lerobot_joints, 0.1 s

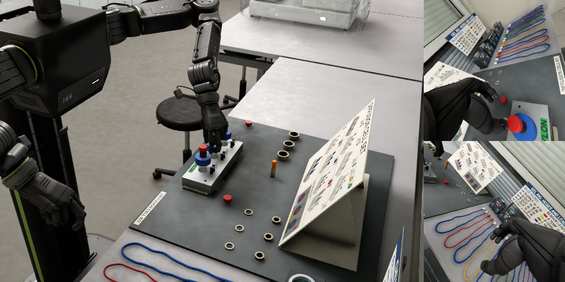R joints 121 112 -115 136 78 -64 11, 361 -370 1027, 0 0 -100, 97 26 0, 42, tips 13 12 105, 20 66 105, 5 67 105, -8 33 55, -18 33 50. L joints 100 51 -118 123 59 -39 42, 458 109 952, 0 0 -100, -72 70 1, 41, tips 13 -13 104, 20 -66 105, 5 -67 105, -8 -35 49, -18 -34 45. Torso joints 748. Base. Camera 858 -802 1602, -33 77 -54, 91 41 3
{"right_j1.pos": 121.0, "right_j2.pos": 112.1, "right_j3.pos": -115.0, "right_j4.pos": 135.6, "right_j5.pos": 78.0, "right_j6.pos": -64.2, "right_j7.pos": 11.4, "right_grip.pos": 52, "right_thumb_x.pos": 12.9, "right_thumb_y.pos": 12.2, "right_thumb_z.pos": 104.5, "right_index_x.pos": 20.3, "right_index_y.pos": 66.1, "right_index_z.pos": 105.3, "right_middle_x.pos": 5.4, "right_middle_y.pos": 67.3, "right_middle_z.pos": 104.9, "right_ring_x.pos": -8.3, "right_ring_y.pos": 33.3, "right_ring_z.pos": 55.2, "right_little_x.pos": -17.6, "right_little_y.pos": 33.3, "right_little_z.pos": 49.9, "left_j1.pos": 99.9, "left_j2.pos": 51.4, "left_j3.pos": -117.6, "left_j4.pos": 122.9, "left_j5.pos": 59.0, "left_j6.pos": -39.2, "left_j7.pos": 42.0, "left_grip.pos": 51, "left_thumb_x.pos": 12.6, "left_thumb_y.pos": -12.8, "left_thumb_z.pos": 104.5, "left_index_x.pos": 20.2, "left_index_y.pos": -65.9, "left_index_z.pos": 105.5, "left_middle_x.pos": 4.7, "left_middle_y.pos": -67.4, "left_middle_z.pos": 104.8, "left_ring_x.pos": -8.0, "left_ring_y.pos": -34.7, "left_ring_z.pos": 49.3, "left_little_x.pos": -18.4, "left_little_y.pos": -34.1, "left_little_z.pos": 44.9, "t1.pos": 748.1, "forward.pos": 0.0, "left.pos": 0.0, "turn_left.pos": 0.0}

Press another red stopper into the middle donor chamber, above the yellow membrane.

{"right_j1.pos": 121.0, "right_j2.pos": 112.1, "right_j3.pos": -115.0, "right_j4.pos": 135.6, "right_j5.pos": 78.0, "right_j6.pos": -64.2, "right_j7.pos": 11.3, "right_grip.pos": 52, "right_thumb_x.pos": 13.0, "right_thumb_y.pos": 12.8, "right_thumb_z.pos": 104.5, "right_index_x.pos": 20.2, "right_index_y.pos": 65.9, "right_index_z.pos": 105.3, "right_middle_x.pos": 5.4, "right_middle_y.pos": 67.6, "right_middle_z.pos": 104.9, "right_ring_x.pos": -8.4, "right_ring_y.pos": 33.5, "right_ring_z.pos": 54.3, "right_little_x.pos": -17.4, "right_little_y.pos": 33.3, "right_little_z.pos": 50.1, "left_j1.pos": 95.6, "left_j2.pos": 40.7, "left_j3.pos": -116.5, "left_j4.pos": 108.0, "left_j5.pos": 63.3, "left_j6.pos": -34.5, "left_j7.pos": 37.7, "left_grip.pos": 65, "left_thumb_x.pos": 12.6, "left_thumb_y.pos": -7.5, "left_thumb_z.pos": 104.6, "left_index_x.pos": 20.3, "left_index_y.pos": -71.5, "left_index_z.pos": 105.5, "left_middle_x.pos": 5.3, "left_middle_y.pos": -72.4, "left_middle_z.pos": 105.2, "left_ring_x.pos": -8.0, "left_ring_y.pos": -33.8, "left_ring_z.pos": 54.0, "left_little_x.pos": -18.3, "left_little_y.pos": -33.5, "left_little_z.pos": 46.6, "t1.pos": 748.1, "forward.pos": 0.0, "left.pos": 0.1, "turn_left.pos": 0.0}
